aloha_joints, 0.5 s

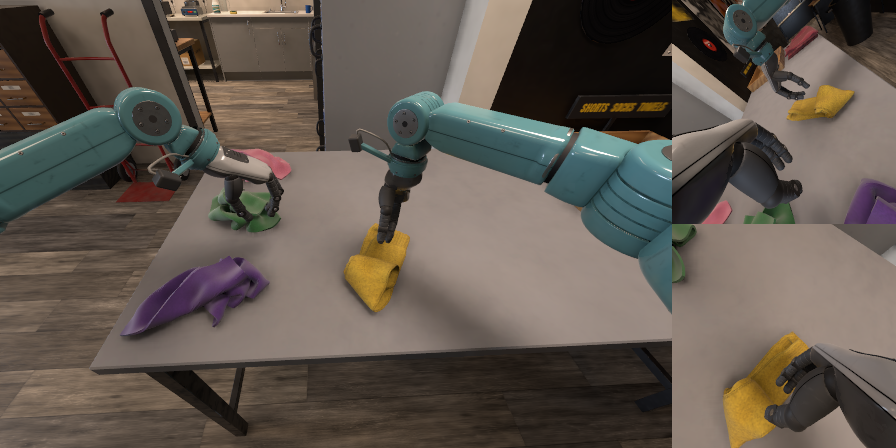R joints 103 19 -91 69 94 -91 70, 554 -93 908, -60 22 -77, 72 -27 -64, 29, tips 15 25 125, 21 69 125, 4 69 125. L joints 94 43 -72 92 95 -67 -17, 572 147 953, 0 0 -100, -46 89 0, 26, tips 15 -26 124, 21 -67 125, 4 -67 125. Torso joints 220. Base. Head 0 43. Camera 188 0 1279, 73 0 -68, 0 -100 0
[1.635, 0.754, -1.261, 1.604, 1.650, -1.163, -0.291, 0.27, 0.015, -0.026, 0.124, 0.021, -0.067, 0.125, 0.004, -0.067, 0.125, 1.801, 0.339, -1.587, 1.196, 1.643, -1.592, 1.216, 0.31, 0.015, 0.025, 0.125, 0.021, 0.069, 0.125, 0.004, 0.069, 0.125, 0.220, 0.000, 0.000, 0.000, 0.000, 0.749]

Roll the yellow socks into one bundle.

[1.635, 0.754, -1.262, 1.604, 1.649, -1.163, -0.291, 0.27, 0.015, -0.027, 0.124, 0.021, -0.068, 0.125, 0.004, -0.068, 0.125, 1.840, 0.386, -1.602, 1.359, 1.551, -1.554, 1.342, 0.31, 0.015, 0.024, 0.125, 0.021, 0.069, 0.125, 0.004, 0.069, 0.125, 0.220, 0.000, 0.000, 0.000, 0.000, 0.749]
